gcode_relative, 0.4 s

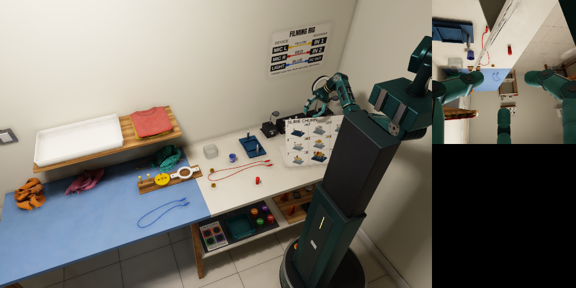R 48 546 1130, -69 -20 -70, -17 -89 43, 60, tips 0 -38 153, 33 19 152, -33 19 152. Base. Camera -923 -612 2196, 23 70 -68, 94 -34 -2

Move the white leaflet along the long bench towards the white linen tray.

G91 G1 X0.0 Y0.0 Z0.0 A0.0 B0.0 C0.0 S60.4
M100 (base) 49.2 0.3 0.8
